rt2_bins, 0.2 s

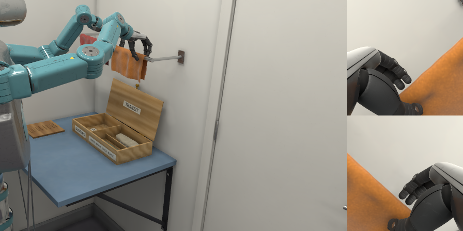R 649 82 1325, 33 9 -94, 91 25 34, 37, tips 15 21 124, 21 73 125, 4 73 125. L 606 266 1325, 34 6 -94, -92 -16 -35, 37, tips 15 -21 125, 21 -73 125, 4 -73 125. Base. Camera -52 -1382 1675, 49 80 -36, 87 -49 9

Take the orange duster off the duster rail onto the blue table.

0 128 128 128 128 128 128 174 128 131 128 128 125 128 128 124 128 128 128 128 128 128 128 176 128 123 128 128 130 129 128 131 129 128 128 128
